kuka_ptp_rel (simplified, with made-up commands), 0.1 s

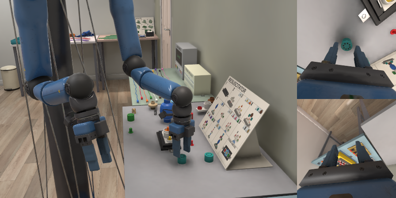R joints 15 -12 122 0 -89 -26, 415 -305 179, 34 -9 -94, -17 97 -15, 52. L joints -20 9 77 0 -87 6, 466 79 49, 0 0 -100, 23 97 0, 47. Torso joints 816. Base. Camera 963 -831 623, -55 77 -33, 82 57 -3

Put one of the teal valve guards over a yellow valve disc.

L: PTP_REL {A1 0.01, A2 0.20, A3 -1.54, A4 0.00, A5 1.34, A6 0.00}
